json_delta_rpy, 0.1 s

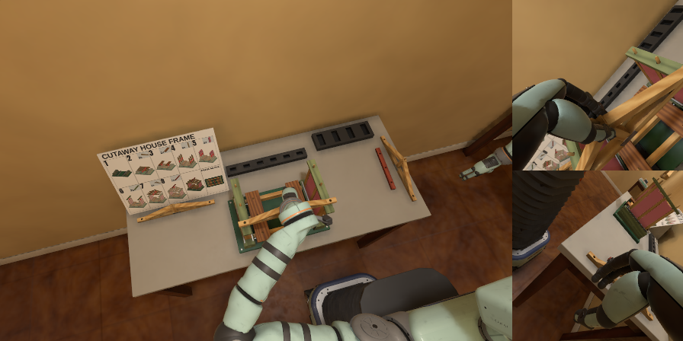R 439 -443 121, 0 0 -100, 1 100 0, 41, tips 13 12 105, 17 66 105, 4 66 105. L 440 301 338, -4 -2 -100, -100 8 4, 10, tips 14 -28 106, 19 -51 106, 3 -50 105. Base. Camera 198 452 1175, 41 -9 -91, -25 -97 -2

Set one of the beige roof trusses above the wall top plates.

{"left": {"position": {"x": 0.1, "y": 0.0, "z": -2.8}, "grip": 0.00}}
